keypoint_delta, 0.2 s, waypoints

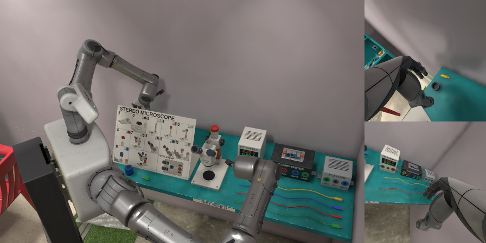R 221 1073 919, -1 100 0, 78 1 63, 69, tips 12 8 134, 26 94 136, 7 94 135, -11 44 71. L -291 1244 1634, 5 100 2, 70 -2 -72, 63, tips 12 -11 134, 25 -90 135, 7 -90 135, -11 -44 71. Base. Camera 1362, -4 62 78, 100 7 0

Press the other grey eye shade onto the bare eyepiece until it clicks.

R500500500496500497503501502t500500500i500500500m500500500r500500500 L489535522489503489492499504t500500501i500500500m500500500r500500500 B500500500
